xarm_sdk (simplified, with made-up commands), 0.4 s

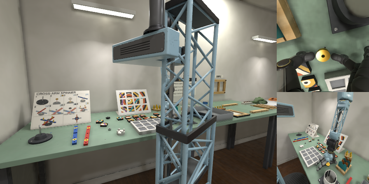R 282 -411 -1, -2 1 -100, -77 64 2, 47, tips 0 -35 157, 30 125 156, 0 34 160, -30 125 157. Base. Camera -340 553 392, 72 -68 -12, -69 -73 0
arm.set_servo_cartesian([281.6, -410.6, -0.8, 178.7, -0.2, -129.8])
arm.set_gripper_position(260)
arm.move_thumb(0.0, -35.5, 157.0)
arm.move_index(30.3, 124.6, 156.5)
arm.move_middle(0.0, 34.4, 159.6)
arm.move_ring(-30.3, 124.6, 156.5)
base.move(0.0, 0.0, 0.0)

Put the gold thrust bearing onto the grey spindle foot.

arm.set_servo_cartesian([281.4, -409.8, -2.4, 178.5, -0.2, -129.9])
arm.set_gripper_position(217)
arm.move_thumb(0.0, -32.5, 158.0)
arm.move_index(30.3, 124.6, 156.4)
arm.move_middle(0.0, 29.4, 160.6)
